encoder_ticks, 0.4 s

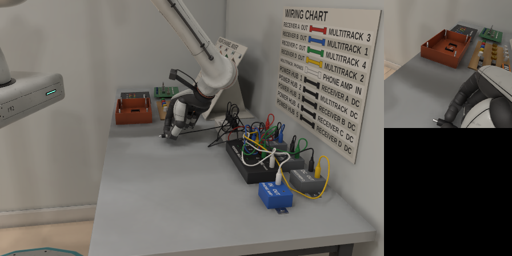R joints -20 61 82 14 83 -134, 462 275 16, -38 -18 -91, -42 91 0, 0, tips 25 53 155, 26 79 157, 9 62 93, -14 58 83, -31 58 76. Torso joints 589. Base. Camera 754 -726 422, -20 92 -34, 98 21 0
1822,2737,2983,2203,2987,525,0,25,53,155,26,79,157,9,62,93,-14,58,83,-31,58,76,589,0,0,2048

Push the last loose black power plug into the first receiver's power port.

1814,2711,2993,2189,2985,555,0,26,58,153,27,74,155,9,63,90,-14,61,81,-30,59,73,590,0,0,2048
